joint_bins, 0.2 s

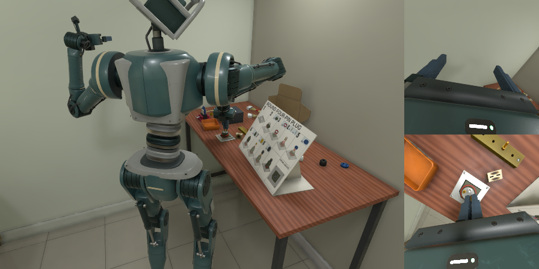R joints 89 33 -123 104 -121 58 95, 465 -160 80, 29 -6 -95, -17 -99 1, 4. L joints 18 49 61 142 -119 97 15, 328 457 560, 98 19 -7, 19 -98 2, 110. Torso joints 482. Base. Camera -773 -374 674, 86 25 -46, 26 -96 -3

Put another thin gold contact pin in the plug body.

127 128 128 127 128 126 127 0 128 128 128 128 128 128 128 255 128 128 128 128
